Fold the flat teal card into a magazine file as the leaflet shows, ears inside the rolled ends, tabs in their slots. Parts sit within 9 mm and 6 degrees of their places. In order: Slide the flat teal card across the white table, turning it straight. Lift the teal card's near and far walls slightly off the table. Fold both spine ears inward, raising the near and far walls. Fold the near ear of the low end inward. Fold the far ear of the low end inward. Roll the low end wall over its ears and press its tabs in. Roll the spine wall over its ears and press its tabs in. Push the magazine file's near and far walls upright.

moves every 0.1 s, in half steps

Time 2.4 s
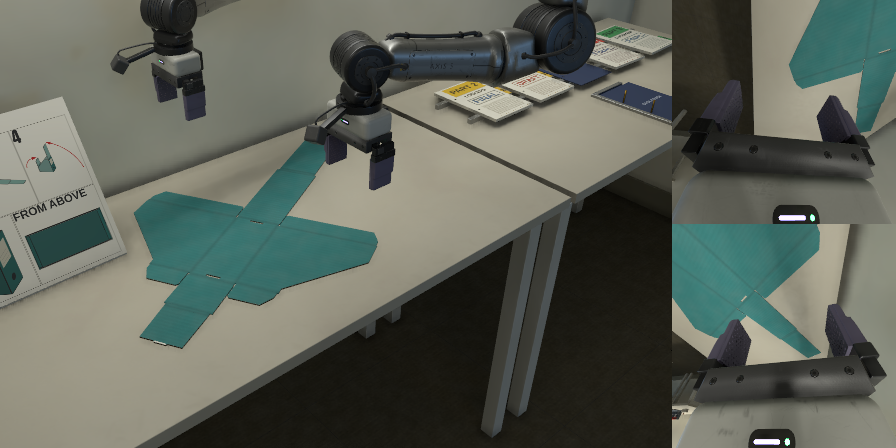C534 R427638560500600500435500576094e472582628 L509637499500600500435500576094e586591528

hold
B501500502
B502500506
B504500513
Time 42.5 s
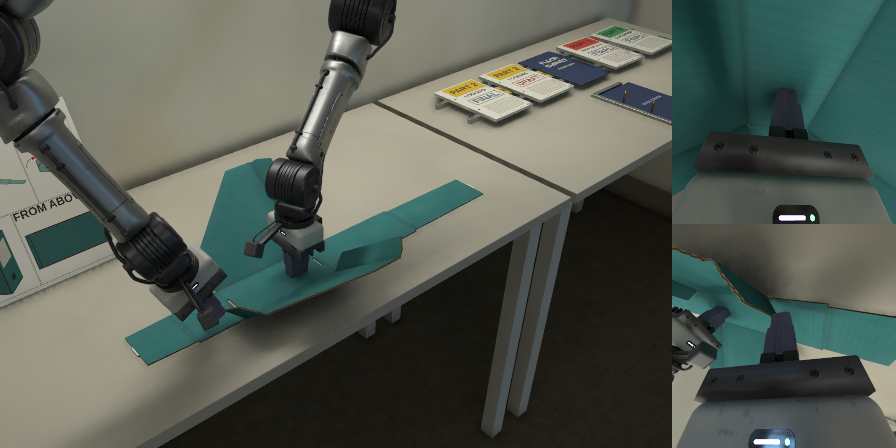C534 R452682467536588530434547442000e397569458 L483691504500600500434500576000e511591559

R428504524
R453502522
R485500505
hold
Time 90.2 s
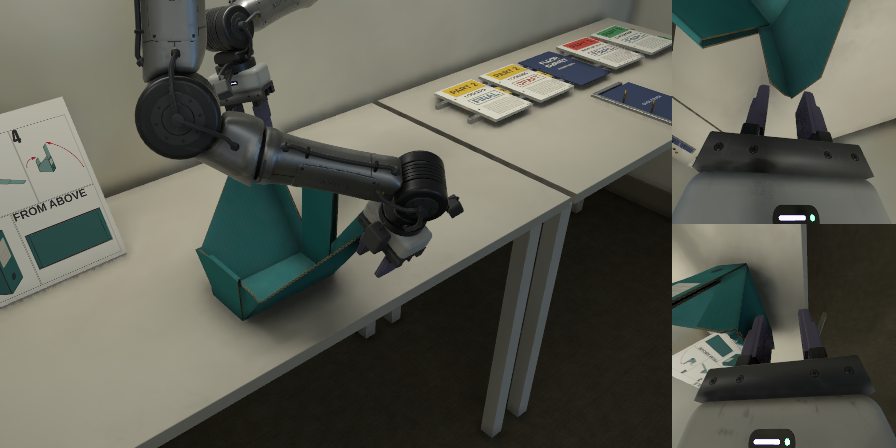C534 R517661474472591532560542432035e453590453 L463639538524596482408528529035e500580611

L453524543500536487500e504500499
L454530540500536487500
L459538535498536488500
L471552522499534490500
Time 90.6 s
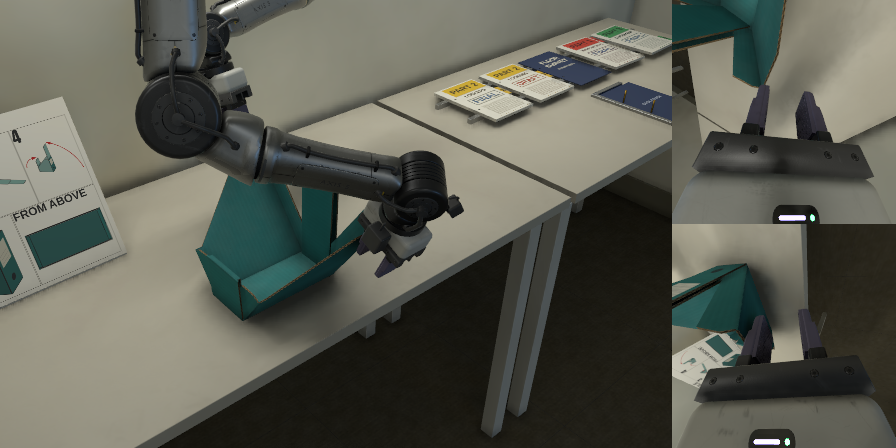C534 R517661474472591532560542432035e453590453 L453646547527593475423537552035e500580610

L491566505501532489500
L509572489501528491500
L516568480500520494500
L514544485499512496500
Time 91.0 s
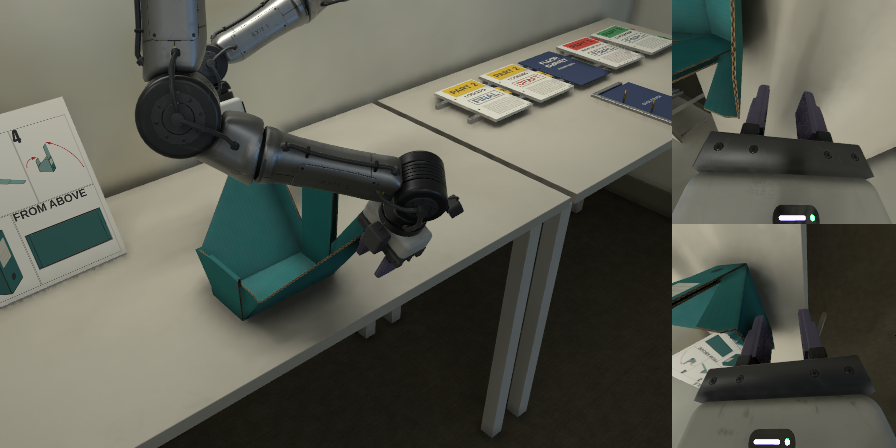C534 R516661474472591532560542432035e453590453 L453659546528591469437542566035e501584602

L506520492
hold
hold
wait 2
L500500500
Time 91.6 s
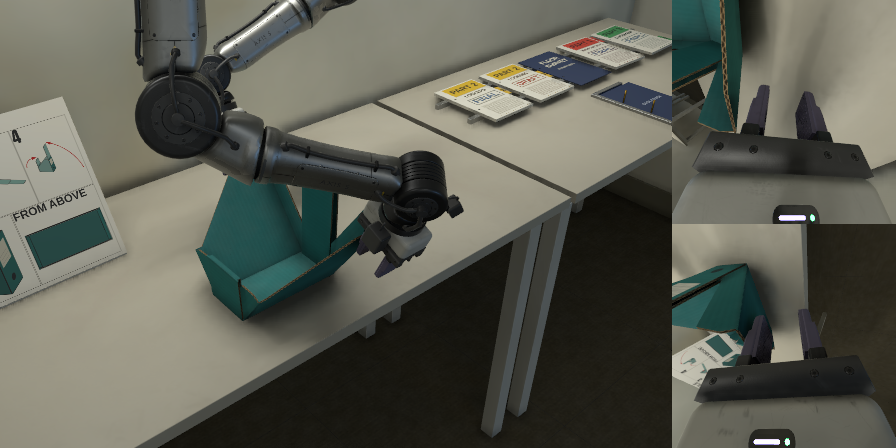C534 R516661474472591532560542432035e453590453 L454663545528590468440543568035e502584601

hold
L499500498
hold
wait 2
R496500499 L511488482
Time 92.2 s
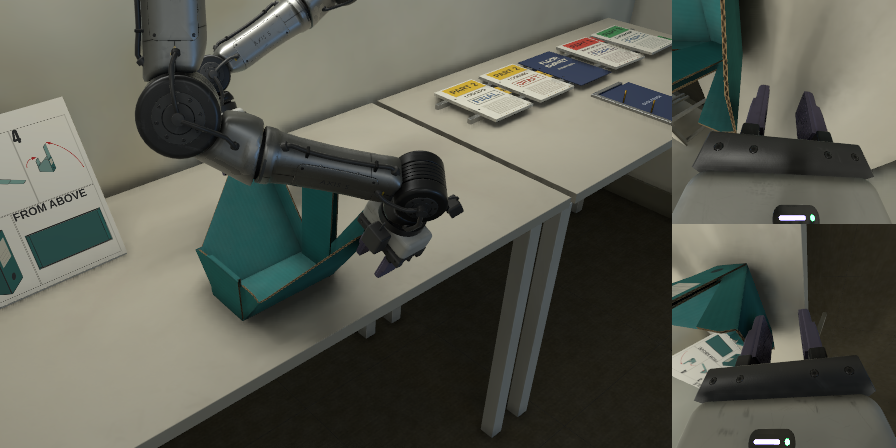C534 R516661474472591532560542432035e453590453 L454663545528590468440543568035e502584601

R489498499 L522478463
R478484516 L531472454e525510494
R464470537 L539466453
R456468550 L543468452
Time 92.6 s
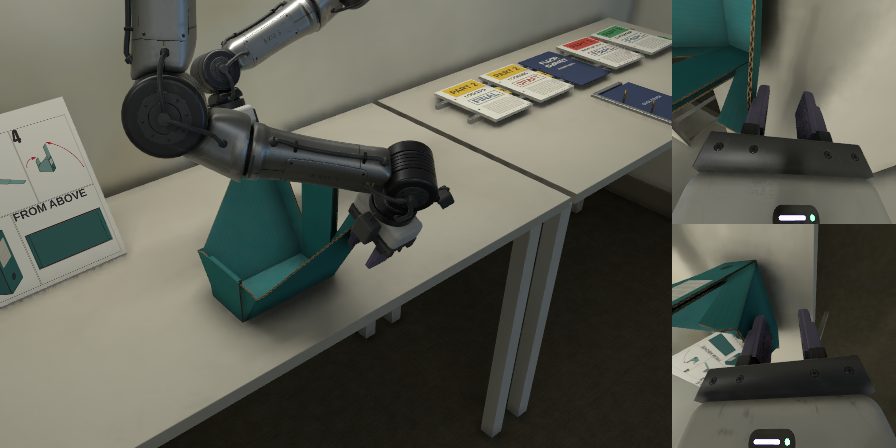C534 R512657477472591532560542432034e448589453 L461657536528590468440543568035e506586600

R454472553 L543474452
R454476551e453498524 L542480450
R457482548 L541484453
R465490541 L532490464500500500500
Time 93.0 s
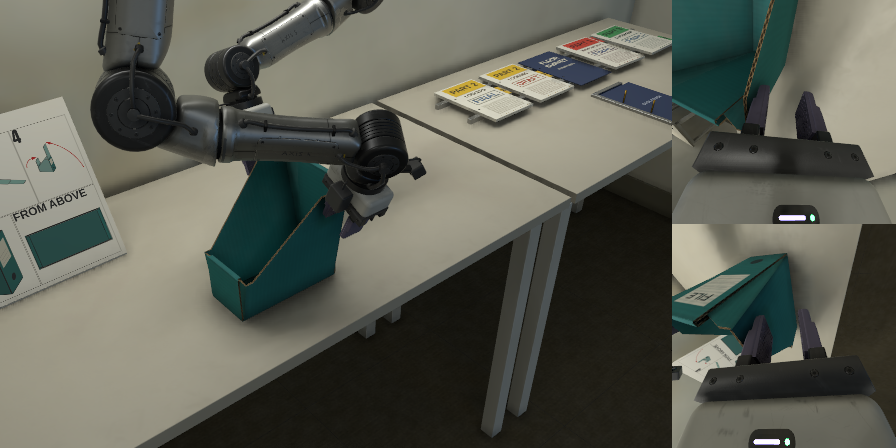C534 R503652487472591531560542432034e438589458 L469653526528591468440542568035e511588597

R476496529 L525494473
R478496524 L522496476
R480496521 L518498477
R487498513 L510498486
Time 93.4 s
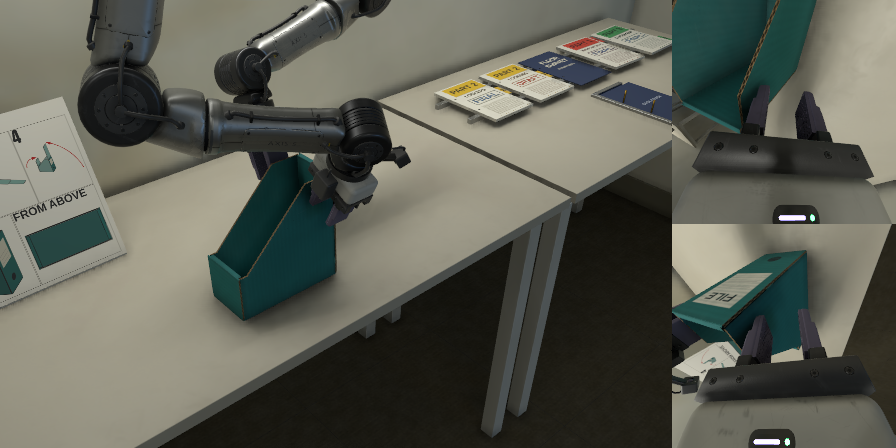C534 R497651494472591531560542432034e433588460 L474651520528591468440542568034e513589595

hold
R497502505
hold
L503502497
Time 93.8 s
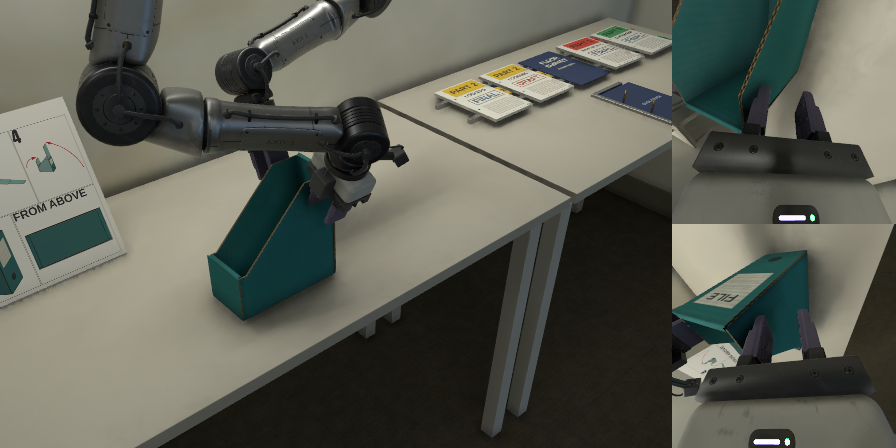C534 R497651494473591531560542432033e433588460 L474651520528591468440542568034e513589595

hold
R500502500 L502500499
R505502496 L497500503
R508502491 L492502509
R511500488 L489502512
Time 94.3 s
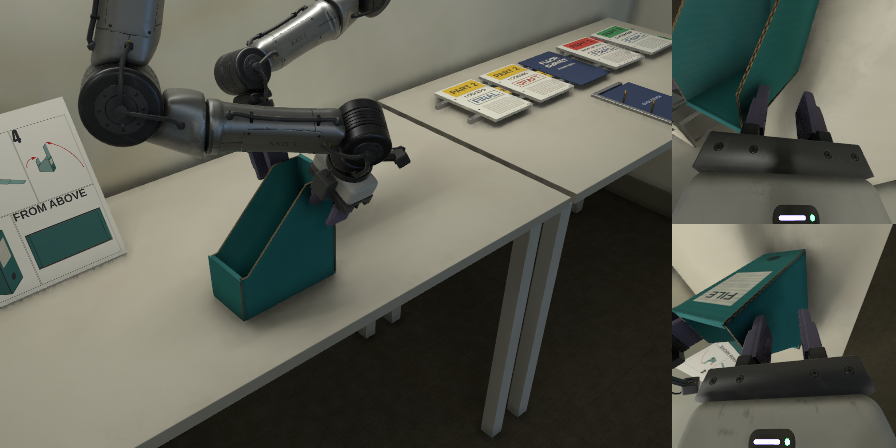C534 R498651493472591532560542432035e434589460 L474651521528591468440542568035e512589595

R518486477 L492480515506500504500e505500509
R532464464 L501448515515500514500
R542450455 L511430507521500518500
R541446453 L519430500523500520500
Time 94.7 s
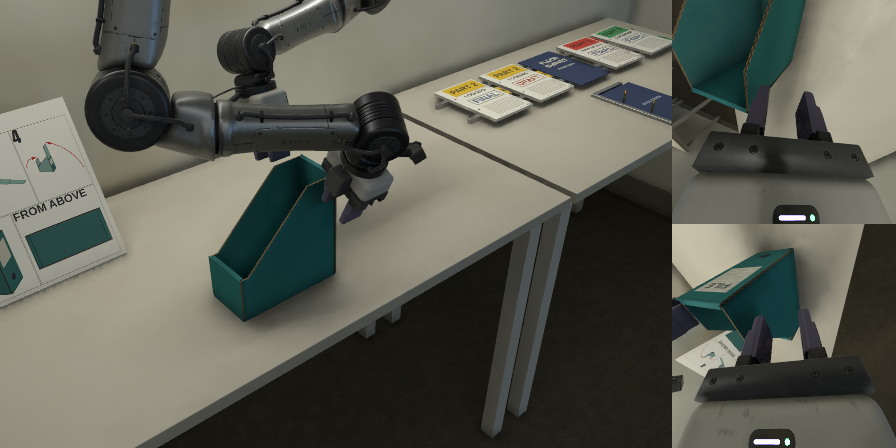C534 R504645486472591532560542432035e438589455 L474642523520595477437531571035e513588599

R539448453 L534452487523500520500
R541448453 L550480467521500518500
R531460467 L561498455520500515500
R512484485 L560504453518500515500
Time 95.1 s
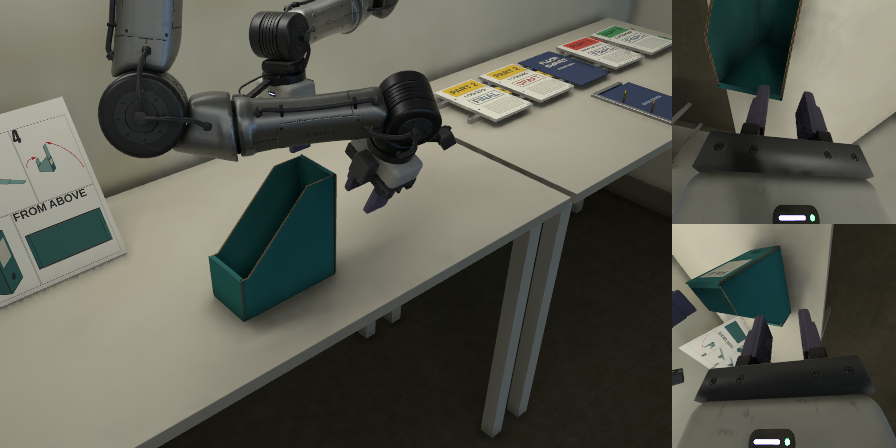C534 R512634477472591532560542432035e444588450 L484635517507600493434510575035e517590594

L545512464513500513500
L529522480508500506500
R500500500 L514524491505500503500
L503522497
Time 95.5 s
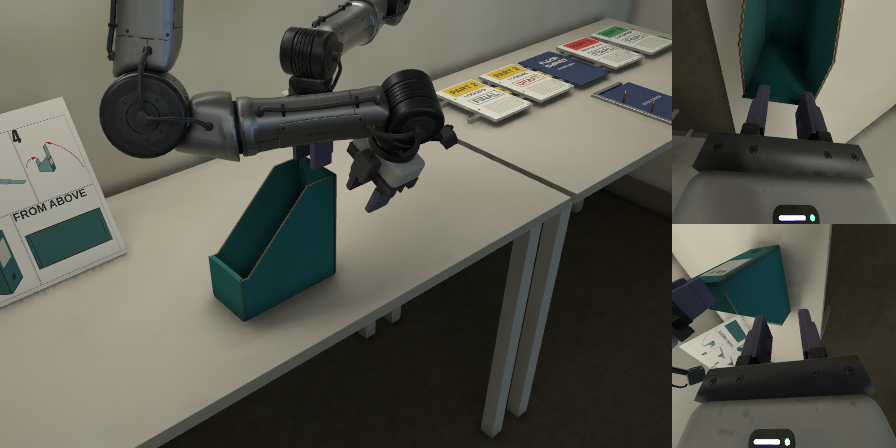C534 R512634477472591532560542432035e444588450 L491639512500600500434500575035e520592588

R500500500 L500516500
hold
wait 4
R501500502
hold
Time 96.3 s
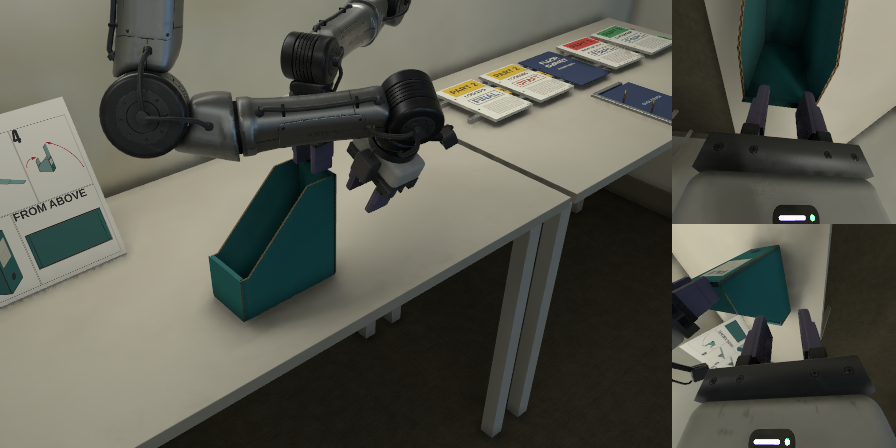C534 R512634477472591532560542432035e444588450 L491640512500600500434500575035e520592588

hold
L501506502
L499490503
L492474509
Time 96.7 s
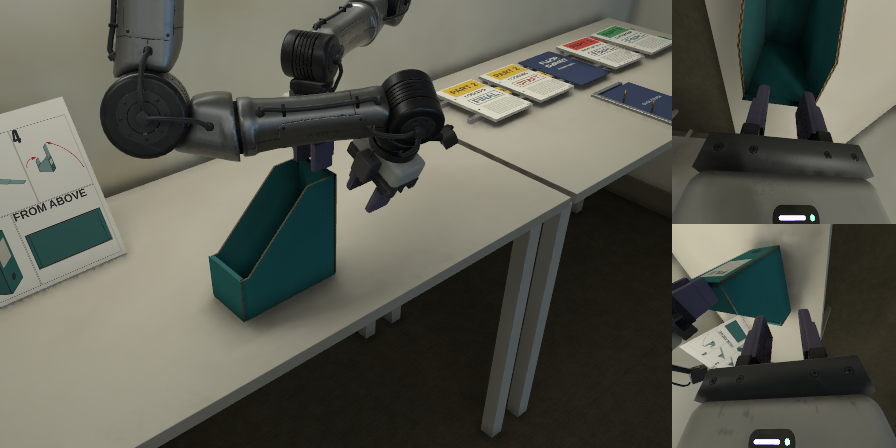C534 R512634477472591532560542432035e444588450 L491639512500600500434500575035e520592588

L468472530
R500500500 L444482554
L430492569
L430496569
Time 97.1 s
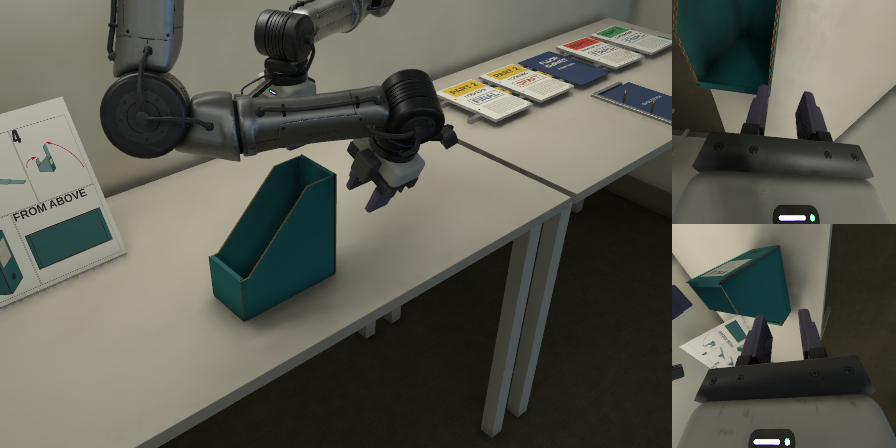C534 R512634477472591532560542432035e445588450 L479635524500600500434500575035e515589596

L430496568
L435498564
L461500540
L487500511
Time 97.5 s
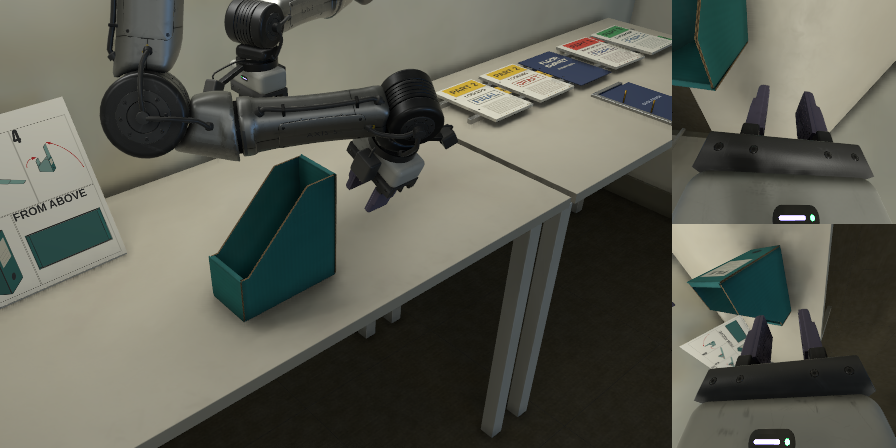C534 R512634477472591532560542432035e445588450 L468635535500600500434500575035e510585604

hold
L500500500
hold
hold
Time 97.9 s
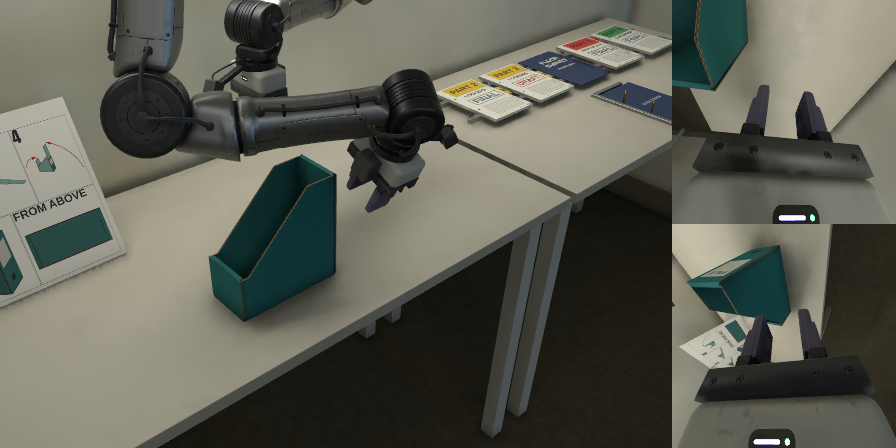C534 R512634477472591532560542432035e445588450 L467635535500600500434500575035e510585605

hold
hold
hold
hold
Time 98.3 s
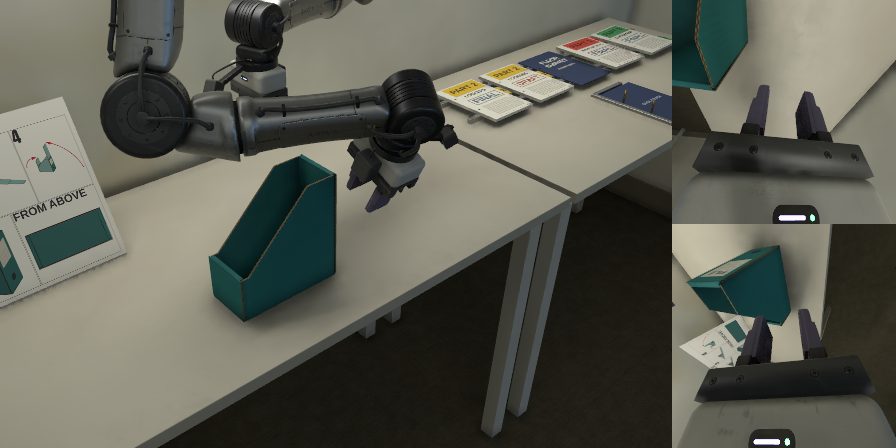C534 R512634477472591532560542432035e445588450 L468635535500600500434500575035e510585605

hold
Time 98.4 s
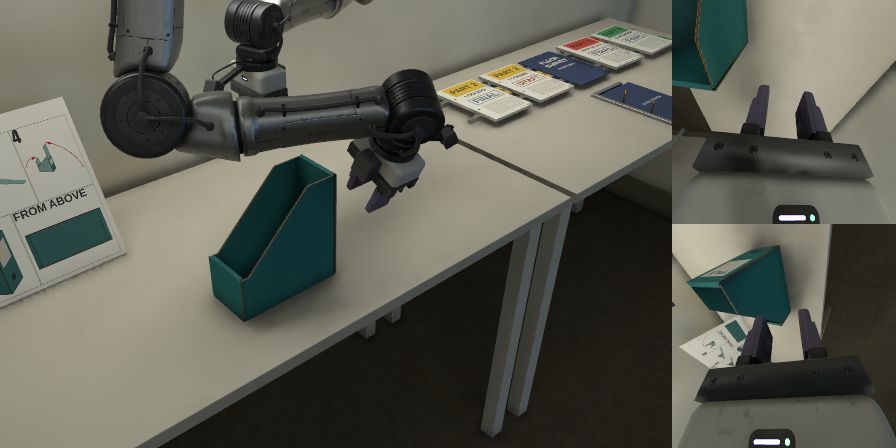C534 R512634477472591532560542432035e445588450 L468635535500600500434500575035e510585605

hold
hold
hold
hold
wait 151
done
